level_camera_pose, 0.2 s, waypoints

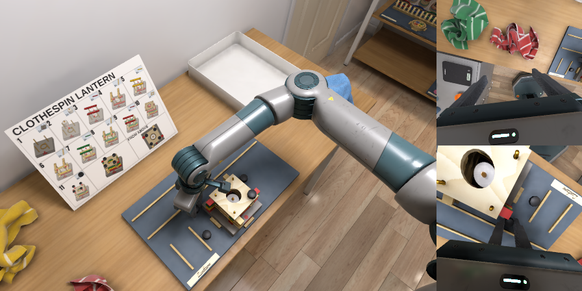R -46 870 353, 0 100 0, -41 0 -91, 25. L -271 594 -49, 0 100 0, 37 0 93, 128. Base. Camera 898, 2 83 56, 100 -3 0
R489717338500600500459500409025 L432649238500600500537500593128 B500500500

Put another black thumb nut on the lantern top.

R489713338500600500459500409000
